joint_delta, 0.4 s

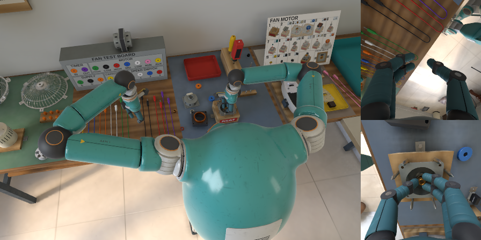R joints 87 52 -74 120 81 -85 85, 388 -97 68, 2 1 -100, 100 2 2, 6, tips 0 -12 145, 12 11 147, -12 10 147. L joints 87 110 -64 134 -71 84 -104, 315 347 202, -2 0 -100, -87 -50 2, 25, tips 0 22 146, 12 -21 147, -12 -20 147. Torso joints 454. Base. Camera -254 233 1068, 52 -7 -85, -15 -99 -1

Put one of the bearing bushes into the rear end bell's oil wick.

R497499498499496502504503t500498500i500502500m500502500 Lt500500500i500501499m500501499 B500500500
